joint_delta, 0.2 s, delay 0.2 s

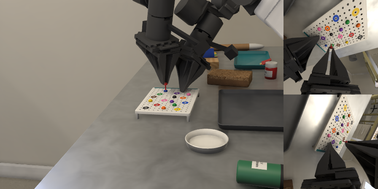R joints 25 3 138 -2 79 72, 370 -74 890, 50 44 -75, 49 57 66, 0. L joints 45 50 46 69 90 0, 411 -47 920, 19 -18 -97, 70 71 0, 9. Camera 267 710 1157, 24 -91 -33, -97 -23 -7

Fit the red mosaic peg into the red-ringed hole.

L497493510496499495494
